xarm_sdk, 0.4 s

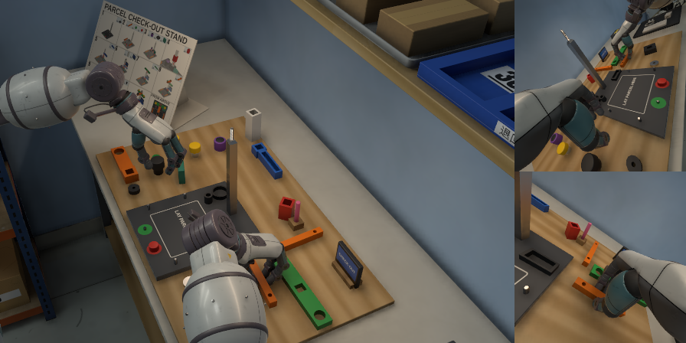R 667 24 36, 6 0 -100, 100 0 6, 15, tips 22 40 153, 30 76 154, 6 75 155. L 561 408 111, 4 -5 -100, -76 65 -6, 39, tips 21 -28 153, 30 -87 154, 5 -88 155. Base. Camera 268 -699 1057, 35 67 -65, 90 -44 3
right.set_servo_cartesian([666.9, 24.2, 36.1, 176.5, 0.0, 89.9])
right.set_gripper_position(106)
right.move_thumb(21.7, 40.0, 153.1)
right.move_index(30.2, 75.8, 154.4)
right.move_middle(6.0, 74.6, 154.6)
left.set_servo_cartesian([561.3, 408.4, 111.1, -176.5, -0.5, -130.9])
left.set_gripper_position(279)
left.move_thumb(20.8, -28.1, 153.3)
left.move_index(29.6, -87.4, 154.4)
left.move_middle(5.3, -87.8, 154.5)
base.move(0.0, 0.0, 0.0)

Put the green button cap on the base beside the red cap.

right.set_servo_cartesian([666.9, 24.2, 36.0, 176.5, 0.1, 89.9])
right.set_gripper_position(0)
right.move_thumb(24.0, 64.7, 144.8)
right.move_index(29.2, 61.8, 149.4)
right.move_middle(6.0, 65.5, 150.6)
left.set_servo_cartesian([586.7, 499.4, 92.7, -176.6, 0.1, -114.7])
left.set_gripper_position(280)
left.move_thumb(20.6, -28.7, 154.0)
left.move_index(29.6, -86.6, 154.5)
left.move_middle(5.3, -87.9, 154.5)
base.move(-0.1, 0.0, 0.0)
